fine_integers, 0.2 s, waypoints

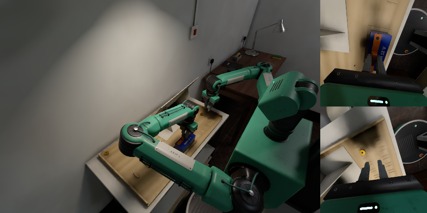R 417 -305 126, 1 0 -100, -95 31 -1, 24. L 420 -18 107, 1 7 -100, -100 5 0, 13. Camera 137 567 882, 47 -59 -65, -79 -62 -1
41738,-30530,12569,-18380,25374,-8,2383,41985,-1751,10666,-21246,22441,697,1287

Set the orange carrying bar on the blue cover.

41789,-30560,12520,-18385,25376,-12,2384,41775,-1621,10491,-21288,22511,387,793
